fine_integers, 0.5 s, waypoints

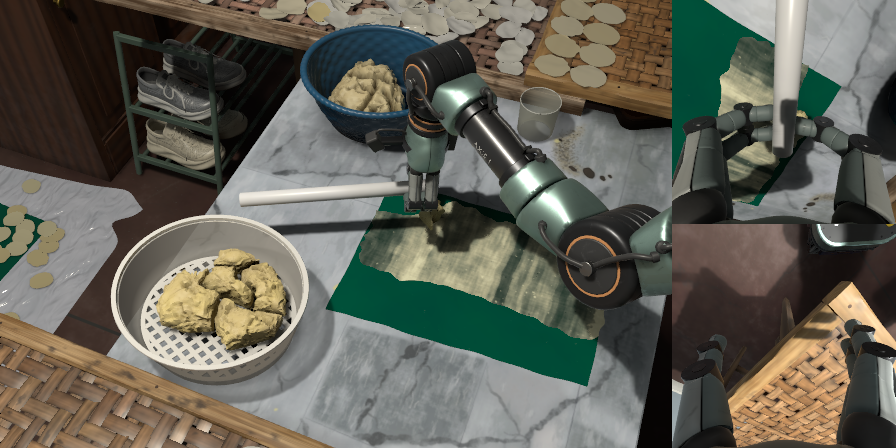R 409 -362 93, 0 0 -100, 0 100 0, 126, tips 0 -75 146, 12 74 147, -12 74 147. L 576 436 82, 7 8 -99, 94 -33 4, 13, tips 0 15 127, 12 -15 130, -12 -15 128. Camera -95 781 928, 60 -20 -77, -36 -93 -5
40933,-36189,9341,11,-31391,17,12610,0,-7488,14559,1152,7362,14674,-1152,7362,14674,57596,43565,8180,-25327,-18080,-1540,1304,0,1538,12748,1151,-1488,13008,-1152,-1464,12840

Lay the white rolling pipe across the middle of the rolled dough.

40980,-36139,9355,9,-31395,26,12610,0,-7487,14559,1151,7361,14675,-1151,7361,14675,56194,42182,8180,-25330,-18075,-1495,0,0,-139,11639,1151,-10,12150,-1152,-50,12132
